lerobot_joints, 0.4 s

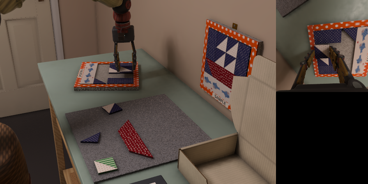R joints -31 35 18 65 -2 58 -38, 667 380 74, 6 0 -100, -94 34 -6, 56. Torso joints 119. Base. Camera 271 -937 653, 29 84 -46, 95 -32 0
{"j1.pos": -31.4, "j2.pos": 35.2, "j3.pos": 18.1, "j4.pos": 64.7, "j5.pos": -2.0, "j6.pos": 58.3, "j7.pos": -37.6, "grip.pos": 43, "t1.pos": 119.3, "forward.pos": 0.0, "left.pos": 0.0, "turn_left.pos": 0.0}

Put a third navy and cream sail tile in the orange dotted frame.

{"j1.pos": -31.6, "j2.pos": 38.0, "j3.pos": 17.7, "j4.pos": 62.6, "j5.pos": -1.8, "j6.pos": 59.5, "j7.pos": -39.5, "grip.pos": 40, "t1.pos": 119.3, "forward.pos": 0.0, "left.pos": 0.0, "turn_left.pos": 0.0}
